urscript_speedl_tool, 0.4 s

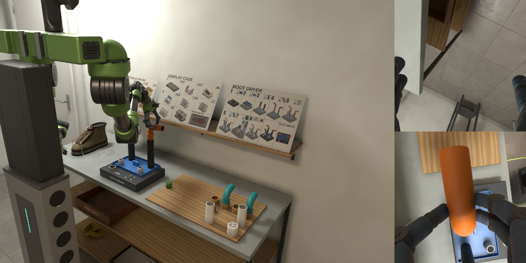R -234 562 1581, 25 93 -28, -62 -7 -79, 25, tips 0 -20 144, 12 22 146, -12 22 146. L -809 773 1515, -21 90 38, -35 29 -89, 126, tips 0 75 145, 12 -74 147, -12 -74 147. Base. Camera 1700, 1 35 94, 100 -4 0

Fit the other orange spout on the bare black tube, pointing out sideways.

speedl(in_tool([-0.016, -0.003, 0.043, 0.00, 0.00, 0.00]), a=5) # right
rq_move(234) # right
set_thumb([0.000, 0.000, 0.000]) # right
set_index([0.000, 0.000, 0.000]) # right
set_middle([0.000, 0.000, 0.000]) # right
speedl(in_tool([0.000, 0.000, 0.000, 0.00, 0.00, 0.00]), a=5) # left
rq_move(0) # left
set_thumb([0.000, 0.000, 0.000]) # left
set_index([0.000, 0.000, 0.000]) # left
set_middle([0.000, 0.000, 0.000]) # left
set_base([0.000, 0.000, 0.000])
